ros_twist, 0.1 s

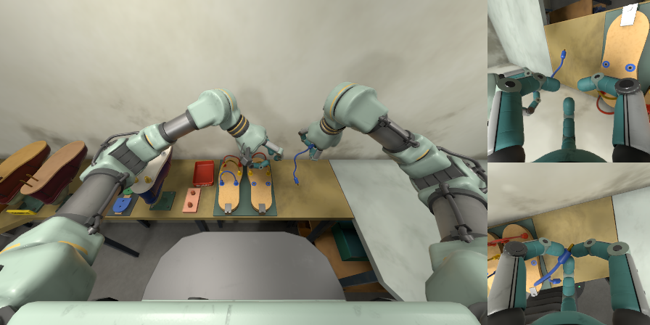R 520 -240 184, 40 -6 -92, -64 -73 -23, 12, tips 0 -16 132, 11 6 132, -12 7 132. L 456 -94 194, -5 -66 -75, -41 70 -59, 29, tips 0 22 132, 20 -11 132, -19 -11 133. Base. Head 0 49. Camera 105 -2 581, 66 0 -75, 0 -100 0

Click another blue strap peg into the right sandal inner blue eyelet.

right_twist: {linear: {x: 0.000, y: 0.000, z: 0.000}, angular: {x: 0.00, y: 0.00, z: 0.00}}
right_gripper: {position: 0.000}
right_thumb: {thumb_x: 0.000, thumb_y: 0.000, thumb_z: 0.000}
right_index: {index_x: 0.000, index_y: 0.000, index_z: 0.000}
right_middle: {middle_x: 0.000, middle_y: 0.000, middle_z: 0.000}
left_twist: {linear: {x: 0.000, y: 0.000, z: 0.000}, angular: {x: 0.00, y: 0.00, z: 0.00}}
left_gripper: {position: 0.029}
left_thumb: {thumb_x: 0.000, thumb_y: 0.000, thumb_z: 0.000}
left_index: {index_x: 0.000, index_y: 0.000, index_z: 0.000}
left_middle: {middle_x: 0.000, middle_y: 0.000, middle_z: 0.000}
cmd_vel: {linear: {x: 0.000, y: 0.000}, angular: {z: 0.00}}
head: {pan: 0.00, tilt: 0.00}
